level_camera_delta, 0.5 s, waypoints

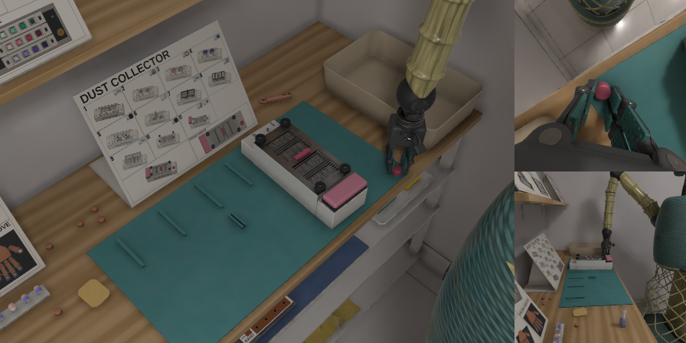R 350 1095 970, 0 100 0, -100 0 7, 24. Base. Camera 1124, 0 76 65, 100 0 0

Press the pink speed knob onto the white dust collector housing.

R488474503500496500476 B500500500
